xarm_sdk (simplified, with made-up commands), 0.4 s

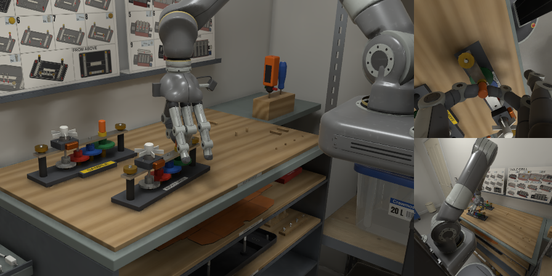R 495 182 984, -6 3 -100, -88 47 7, 11, tips 0 -19 156, 30 95 176, 0 16 158, -30 103 173. Base. Camera -183 1071 1375, 53 -79 -32, -82 -57 4
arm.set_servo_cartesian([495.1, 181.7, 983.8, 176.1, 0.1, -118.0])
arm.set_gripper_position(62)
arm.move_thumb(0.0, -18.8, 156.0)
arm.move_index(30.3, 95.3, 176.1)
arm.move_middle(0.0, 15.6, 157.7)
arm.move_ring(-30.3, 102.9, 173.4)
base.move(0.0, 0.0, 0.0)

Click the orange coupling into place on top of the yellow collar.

arm.set_servo_cartesian([494.1, 181.2, 967.4, 175.9, 0.0, -118.0])
arm.set_gripper_position(0)
arm.move_thumb(0.0, -0.1, 146.1)
arm.move_index(30.3, 95.4, 176.2)
arm.move_middle(0.0, -14.9, 137.9)
arm.move_ring(-30.3, 107.4, 170.1)
